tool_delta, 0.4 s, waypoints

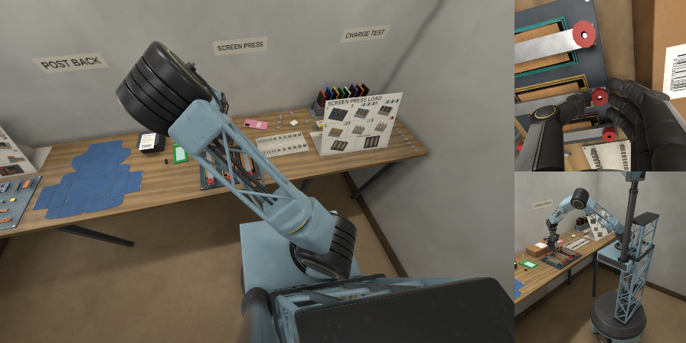R -179 748 638, 0 100 0, 5 0 100, 27, tips 0 -27 175, 30 22 177, 0 23 178, -30 23 177. Base. Camera 805, 0 85 53, 100 0 0

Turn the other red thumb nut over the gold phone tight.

R500501500500500520482t500520493i500491497m500487496r500491497 B500500500
